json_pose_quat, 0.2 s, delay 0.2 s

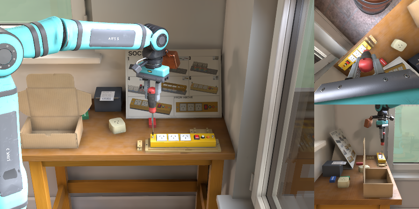R 634 -91 223, -4 -1 -100, -21 98 0, 31. Base. Camera -410 -989 918, 68 57 -47, 64 -77 0
{"arm": {"position": [0.634, -0.091, 0.223], "rotation": [0.019, 0.104, -0.994, 0.003], "gripper": 0.031}, "base": [0.000, 0.000, 0.000]}

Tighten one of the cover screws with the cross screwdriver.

{"arm": {"position": [0.635, -0.092, 0.212], "rotation": [0.019, -0.094, -0.995, -0.001], "gripper": 0.022}}
